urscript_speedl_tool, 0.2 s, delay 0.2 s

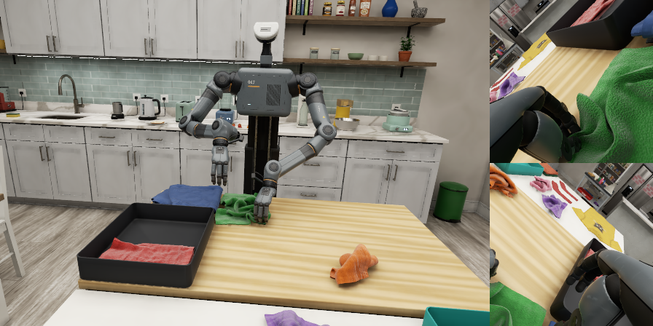R -77 419 1193, 0 100 1, 0 1 -100, 55, tips 16 11 124, 27 82 125, 6 82 125, -16 83 121. L 85 590 1185, 0 100 -4, 35 4 94, 2, tips 17 -40 122, 25 -59 124, 6 -60 124, -13 -55 121. Base. Camera 1388, 1 28 96, 100 -3 0

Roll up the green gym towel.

speedl(in_tool([0.001, 0.000, 0.006, 0.00, 0.00, 0.00]), a=5) # right
rq_move(110) # right
set_thumb([0.000, 0.000, 0.000]) # right
set_index([0.000, 0.000, 0.000]) # right
set_middle([0.000, 0.000, 0.000]) # right
set_ring([0.000, 0.000, 0.000]) # right
speedl(in_tool([-0.010, 0.002, -0.015, 0.00, -0.01, -0.04]), a=5) # left
rq_move(255) # left
set_thumb([0.000, -0.008, -0.004]) # left
set_index([0.000, 0.000, 0.000]) # left
set_middle([0.000, 0.000, 0.000]) # left
set_ring([0.001, 0.006, 0.001]) # left
set_base([0.000, 0.000, 0.00])
